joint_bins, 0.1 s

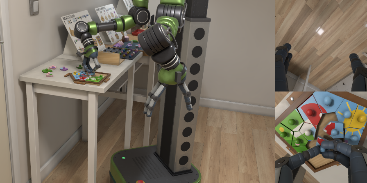R joints -2 -8 91 40 -102 70, 364 -133 31, -6 5 -100, 41 -91 -7, 2, tips 0 -10 129, 12 9 130, -12 8 130. L joints 56 34 60 -36 -115 -65, 341 703 171, 0 0 -100, -100 0 0, 126, tips 0 75 145, 12 -74 147, -12 -74 147. Torso joints 759. Base. Camera 831 1563 589, -38 -86 -35, -92 38 6

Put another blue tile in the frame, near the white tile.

129 127 127 128 129 126 0 128 128 128 128 128 128 128 128 128 128 128 128 128 128 128 255 128 128 128 128 128 128 128 128 128 128 128 128 128
